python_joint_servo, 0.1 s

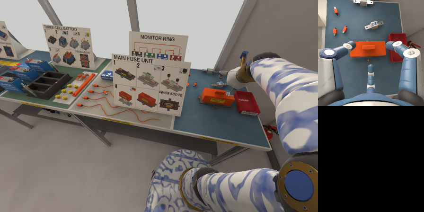R joints 10 -11 -3 117 2 32 107, 510 -94 192, 65 -12 -75, -42 -88 -23, 80, tips 0 -48 147, 41 24 146, -41 24 146. Torso joints 390. Base. Camera 13 166 557, 60 13 -79, 21 -98 0
arm.servo_j([0.167, -0.189, -0.047, 2.050, 0.034, 0.555, 1.868])
arm.gripper.move(0.080)
arm.move_thumb(0.000, -0.048, 0.147)
arm.move_index(0.041, 0.024, 0.146)
arm.move_middle(-0.041, 0.024, 0.146)
torso.move(0.390)
base.move(0.000, 0.000, 0.000)

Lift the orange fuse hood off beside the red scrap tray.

arm.servo_j([0.161, -0.193, -0.052, 2.030, 0.030, 0.579, 1.873])
arm.gripper.move(0.079)
torso.move(0.373)
